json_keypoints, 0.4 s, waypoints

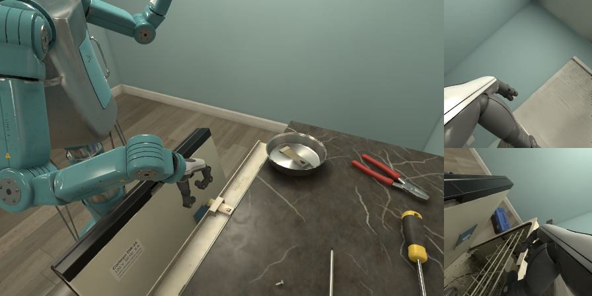R 349 -425 34, 18 -17 -97, 70 71 0, 26, tips 16 18 106, 16 75 107, 6 44 74. L 566 111 507, 1 -100 9, -100 -2 -8, 96, tips 15 12 123, 21 -106 124, 4 -106 125. Camera 293 -885 546, 19 76 -62, 96 -28 -4
{"right": {"points": [327.0, -404.5, 149.8, 332.3, -441.6, 33.5, 364.9, -408.7, 33.7], "thumb": [16.3, 18.2, 106.2], "index": [16.3, 75.1, 107.4], "middle": [6.3, 43.9, 74.3]}, "left": {"points": [565.5, 230.1, 495.4, 508.6, 109.7, 501.9, 624.2, 111.5, 511.4], "thumb": [15.1, 11.9, 123.1], "index": [21.2, -105.6, 124.3], "middle": [4.1, -106.1, 125.3]}}

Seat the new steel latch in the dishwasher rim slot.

{"right": {"points": [265.1, -402.2, 207.3, 280.3, -449.2, 95.5, 312.7, -416.6, 95.6], "thumb": [16.3, 18.3, 106.2], "index": [16.1, 75.1, 107.3], "middle": [6.3, 43.9, 74.4]}, "left": {"points": [565.4, 229.4, 495.0, 508.5, 109.0, 501.4, 624.1, 110.9, 511.0]}}
